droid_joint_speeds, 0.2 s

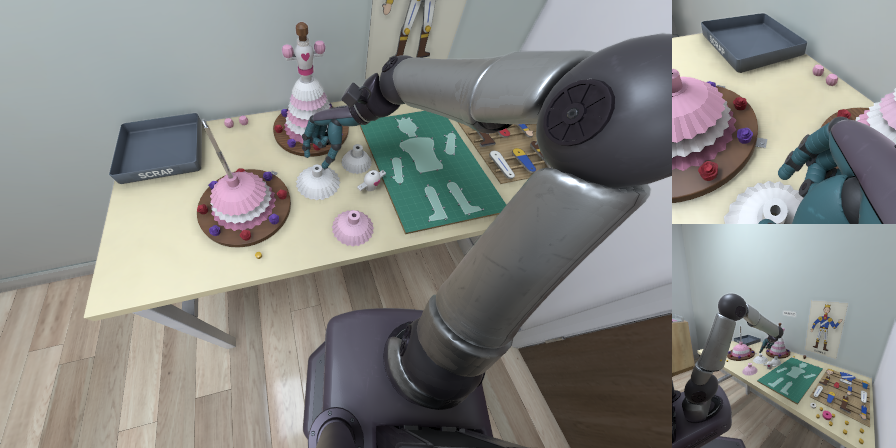R joints 20 22 34 99 39 55 -52, 462 214 86, -38 30 -88, 62 78 0, 23, tips 15 20 125, 15 74 126, 6 43 74, -10 40 65, -22 39 59. Torso joints 436. Base. Camera 10 156 546, 52 2 -86, 3 -100 0

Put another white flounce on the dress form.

[0.00, 0.00, 0.00, 0.00, 0.00, 0.00, 0.00, 0.75, 0.000, 0.000, 0.000, 0.000, 0.000, 0.000, 0.000, 0.000, 0.000, 0.000, 0.001, 0.006, 0.000, 0.000, 0.000, 0.000, 0.000, 0.000, 0.00]
